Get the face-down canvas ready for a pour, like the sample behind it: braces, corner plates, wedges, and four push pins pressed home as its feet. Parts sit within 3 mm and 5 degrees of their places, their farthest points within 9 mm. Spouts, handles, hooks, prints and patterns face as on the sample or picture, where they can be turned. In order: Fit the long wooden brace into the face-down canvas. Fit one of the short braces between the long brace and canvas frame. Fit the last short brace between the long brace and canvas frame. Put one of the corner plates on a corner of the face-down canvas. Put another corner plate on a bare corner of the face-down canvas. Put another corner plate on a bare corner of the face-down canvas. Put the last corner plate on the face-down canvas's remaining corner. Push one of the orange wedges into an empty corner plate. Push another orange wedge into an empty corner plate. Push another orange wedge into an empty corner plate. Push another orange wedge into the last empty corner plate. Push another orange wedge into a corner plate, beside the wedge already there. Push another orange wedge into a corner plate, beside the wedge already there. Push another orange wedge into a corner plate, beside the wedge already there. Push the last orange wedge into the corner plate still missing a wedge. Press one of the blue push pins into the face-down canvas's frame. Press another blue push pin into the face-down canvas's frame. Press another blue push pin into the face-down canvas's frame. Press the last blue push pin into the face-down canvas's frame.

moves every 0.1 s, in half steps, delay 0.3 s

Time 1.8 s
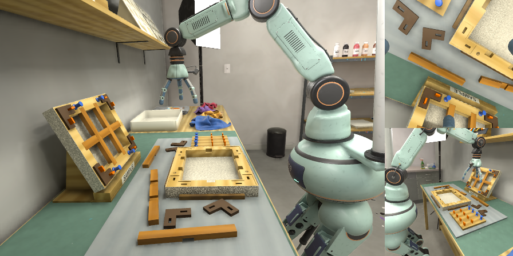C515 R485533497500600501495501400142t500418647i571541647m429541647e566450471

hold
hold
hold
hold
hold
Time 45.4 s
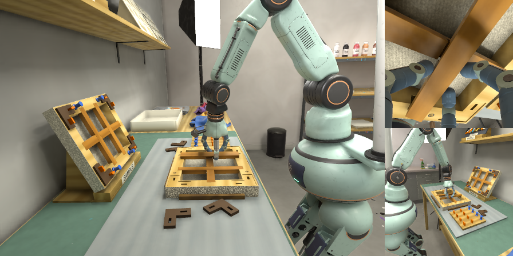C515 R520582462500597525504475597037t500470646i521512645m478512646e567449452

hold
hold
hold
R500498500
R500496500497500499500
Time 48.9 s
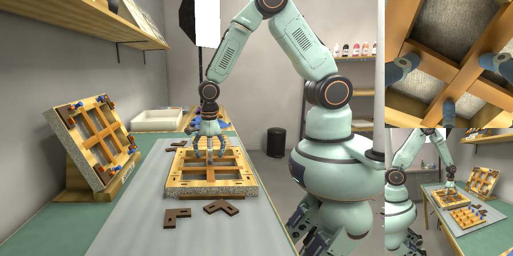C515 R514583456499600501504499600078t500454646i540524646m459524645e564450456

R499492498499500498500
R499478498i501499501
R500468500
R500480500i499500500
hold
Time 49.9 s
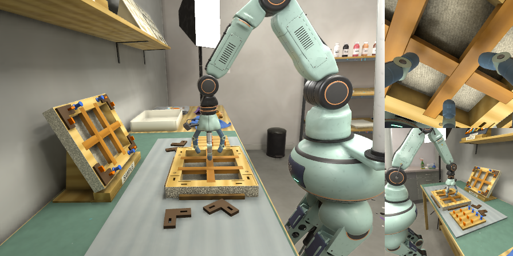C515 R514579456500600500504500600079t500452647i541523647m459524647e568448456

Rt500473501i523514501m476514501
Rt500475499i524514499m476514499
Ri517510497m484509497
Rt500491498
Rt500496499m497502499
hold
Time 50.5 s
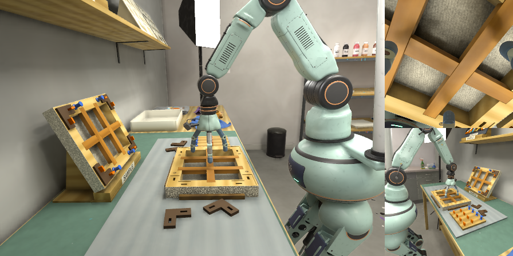C515 R514579456500600500504500600141t500422648i568540648m432539648e568448456

Rt500505500i495497500m505497500
R500496500t500513500i489494500m510494500
R500492500i490494500m510494500
R497488504t500509500i490494500m509495500
R494488507500502500500t500505500i490494500m509495500
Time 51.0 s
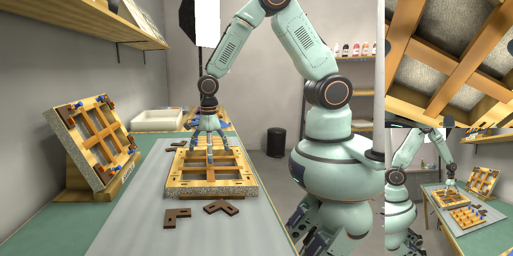C515 R514579456500600500504500600140t500422647i568539647m433539647e568448456

R492488512500504500500t500505500i490494500m509495500
R490490520500504500500t500505500i490494500m509495500
R484492527500506500500t500507500i490494500m509494500
R479496532500508500500t500508500i490494500m510494500
R478498534500508500500t500508499i490494497m510494499
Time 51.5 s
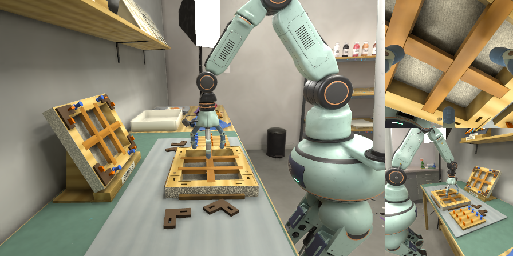C515 R512575458500600500506500600104t500437647i549529647m449529647e569447457

R476498538500508500500t500508500i490494493m510494496
R475498540500508500500t500508500i489494489m510494491
R475500540502508499500t500508500i489494489m512493487
R474502539502508499500t500511494i496498494m510495490
R474502539500510500500t500512491i497498497m503498495
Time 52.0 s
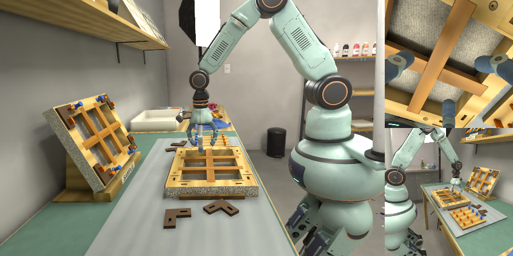C515 R506574467500600500513501599074t500448647i534520642m463521644e567449460

R475504540500510500500t500512488m502499498
R475504540501508502500t500511493i501500500m502499499
R476506538501508502500t500509498i492495495m510494495
R476506538500510500500t500496503i499499499m501500500
R475506540500510500500t500498498m498501501
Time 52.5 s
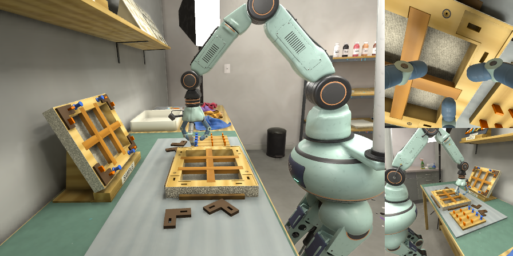C515 R499575479500600500522500597046t500468635i527515633m474515632e561454466

R474506539500508500500t500501496
R476508538500508500500t500505496i493496497m506497497
R477508540501508502500t500511495i483491490m516491490
R477508540503508501500t500502499i498499500m501499500
R474508539502510499500t500497501i508505504m492504504
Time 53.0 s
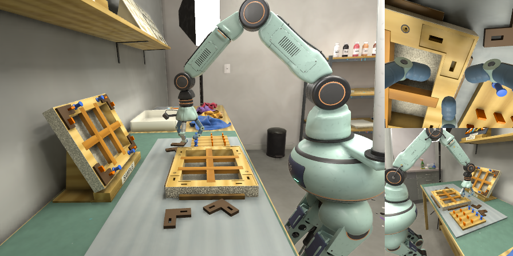C515 R492577490500600499531501595040t500471633i524513631m477513632e556459471

R476512538500510500500i511506506
R476512538501508502500
R476514538501508502500
R477516537500508500500
R477518537500508500500
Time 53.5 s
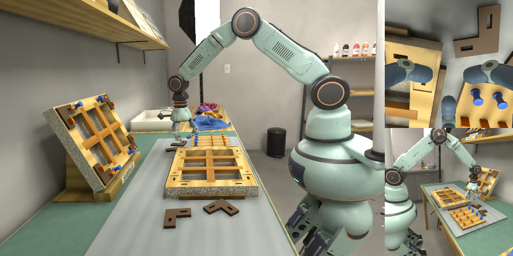C515 R485579501500600500539500592041t500471633i524514632m476514632e551466477

R478518532500508500500
R482518528500506500500
R486520522501504502500
R491520513
R496520506500502500500
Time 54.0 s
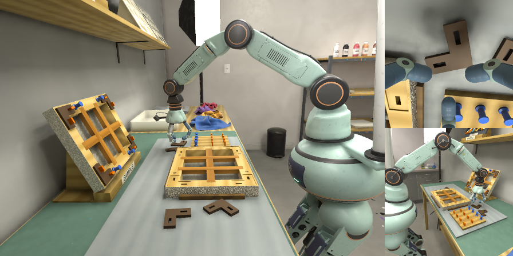C515 R479583509501600499545500589042t500471633i525514633m475514632e547473481

R499516503
R498510501
R500504500
hold
hold
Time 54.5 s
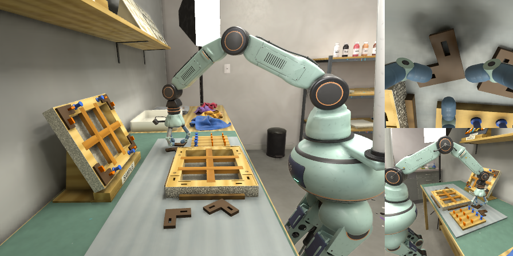C515 R478588512500600500547500588042t500471633i525514633m475514632e544478484

hold
R498514501
R498526501
R501532502
R501528502
R500518500
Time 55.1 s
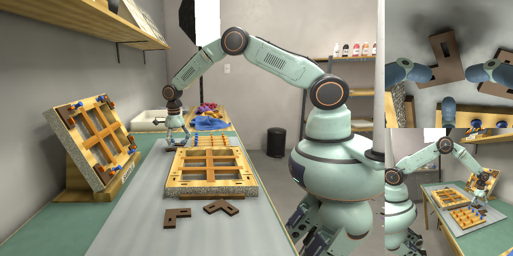C515 R478590512500600500547500588042t500471633i525514633m475514632e544479484

hold
hold
hold
Rt500506500i496498500m504498500
hold
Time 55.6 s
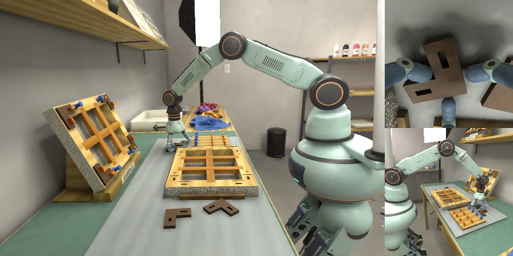C515 R478595512500600500547500588042t500471633i525514633m475514632e542482485

Rt500505500i496498500m504498500
Rt500499500i499499500m501500500
Rt500501498i496498498m503498498
Rt500503497i494496496m506496496
Rm505497497
Rt500505498i495497497
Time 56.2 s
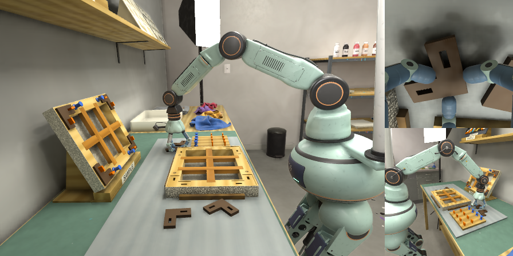C515 R478595512500600500547500588036t500474633i523513633m477513633e542482485

Rm505497498
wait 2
R500486500
R501470497501496502500
R504450489501484502500
R507440481500470500500
R511446471499454498500
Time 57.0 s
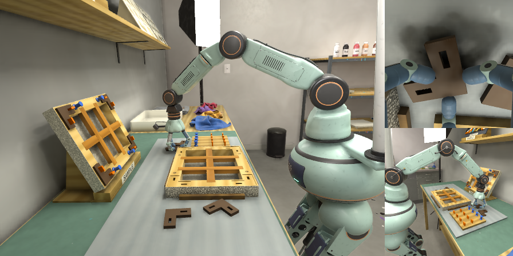C515 R478592512500600500546500589035t500474632i522513632m478513632e543480484

R514460463499444498500
R515474460500444500500
R515480460500442500500i496496498m505496498
R515486462500442500500
R514492463500444500500
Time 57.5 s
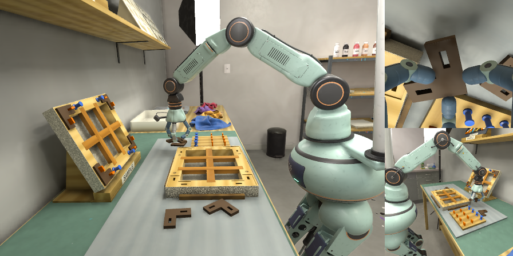C515 R480580505500600500510500600035t500474632i522513632m478513632e548471480

R513496461499444498500
R514500463499444498500
R514512465499446498500
R510522469498454501500
R507530481498472501500
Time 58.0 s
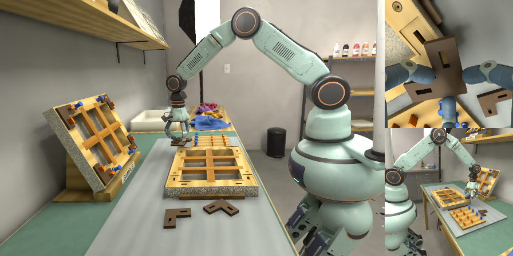C515 R485578493500600500451500587035t500474633i522513632m478513633e552464473

R502530495500490500500
R500518500
hold
hold
R500500500
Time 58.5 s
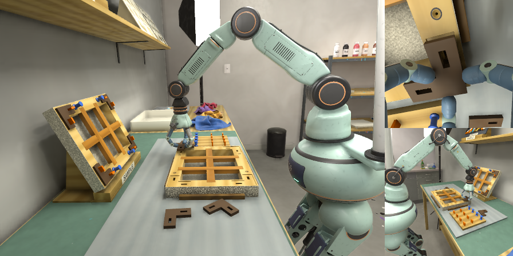C515 R486584489500600500433500574035t500474633i522513632m478513633e550465472

Ri496496498m504495497
R500502500
R500504500502498499500
R500506500
R500506500502498499500
R500506500
R500506500
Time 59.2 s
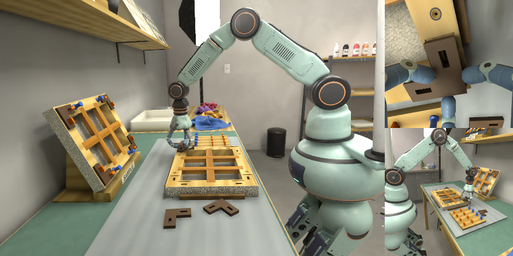C515 R486585489500600501433500574035t500474633i522512632m478512632e550466472

hold
hold
hold
Rt500502499i498498499m502498499
Rt500500499i499500500m501500500
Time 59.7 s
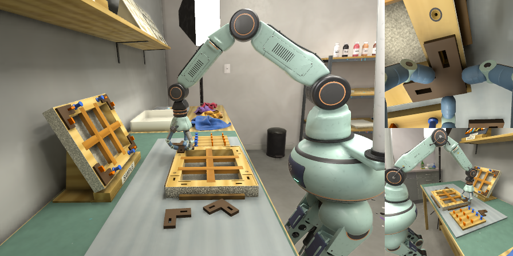C515 R486586489501600501432499573035t500474633i522512633m478512633e549467472

Rt500498500i502501500m498501500
Rt500496500i504502500m496502500
Rt500494500i506504500m494503500
Rt500496500m496503500
hold
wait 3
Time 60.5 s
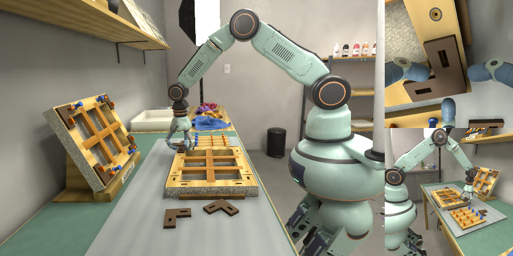C515 R486586489501600501432499573048t500468633i527516633m473515633e549467472

R500486500t500502500i497498499m503498499
R498474496t500507498i490494496m510494496
R500468480t500503499i496497498m504498498
R498472459t500507496i490494495m510495495
R497476433500498500500t500499501i503502502m496502502
R496482411
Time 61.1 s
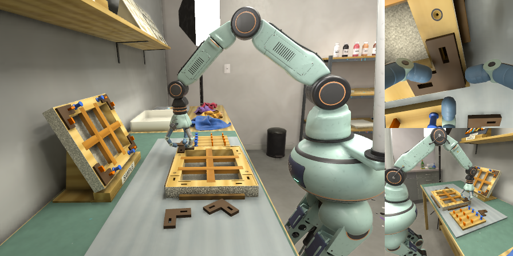C515 R486583488500600501432499573037t500472632i523513631m478513631e550465471

R497488400499498498500
R497492398t500498501
R496496396498498501500
R495498399
R497500398498498501500
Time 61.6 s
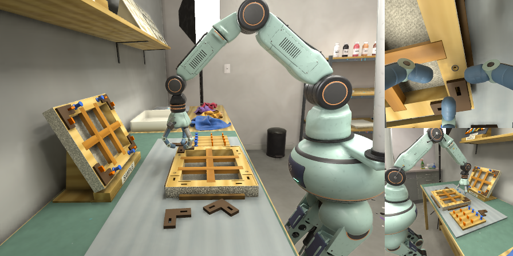C515 R486577466501600501431500572041t500472632i524514632m475514632e552461462

R496500396
R496502396
R497504400500498500500
R497506398
R497508398498498501500
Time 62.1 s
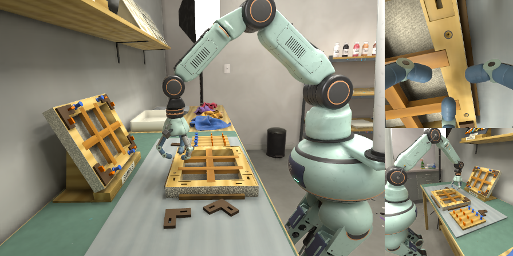C515 R484577438500600501430499571042t500471633i525514632m475514632e552461449

R497510398
R496512401498498501500
R495514399
R497518402498498501500
R497526409
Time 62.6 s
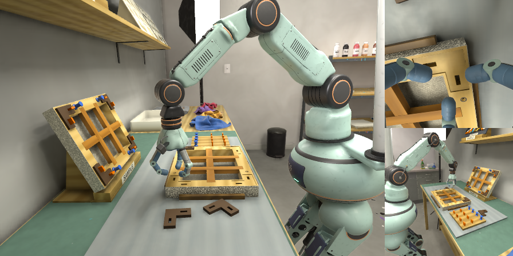C515 R483579410500600501429499570042t500471633i525514632m475514632e550466436

R497530422
R499532450
R499528478498498501500
R499516494
hold
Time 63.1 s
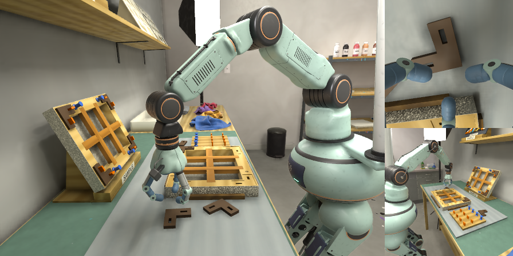C515 R483586386500600501428500569042t500471633i525514632m475514632e547477422

hold
hold
R500514500
R500528500
R500534500
R500530500
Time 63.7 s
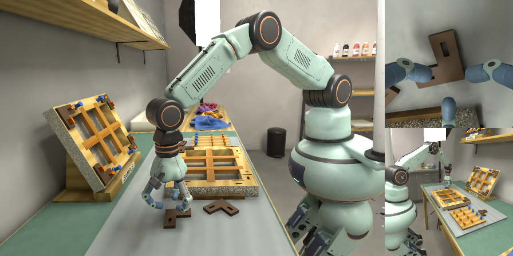C515 R482589384500600500427500569042t500471633i525514632m475514632e546480420

R500518500
hold
hold
hold
Rt500507500i496498501m504498501
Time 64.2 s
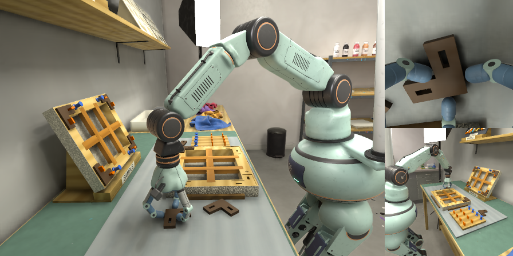C515 R482596384500600500427500569042t500471633i525514632m475514632e544484420

hold
Ri496497500m504498500
Rt500500499i498498499m502499499
Rt500502498i495497497m504497497
Rt500503497i494496496m506496496
Rm505497497
